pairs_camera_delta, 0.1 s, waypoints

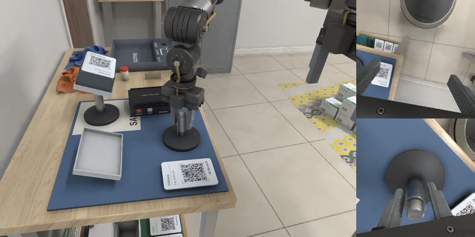R 12 12 778, -1 80 60, 89 28 -36, 38. L 262 -42 438, -2 80 59, 18 59 -79, 110. Base. Camera 546, 2 -80 -60

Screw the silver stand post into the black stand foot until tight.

R: position x=+0 y=+0 z=+0 rotation rx=+0.7 ry=-32.0 rz=-23.7 | L: position x=+0 y=+0 z=+0 | base forward=+0 left=+0 turn_left=+0.0
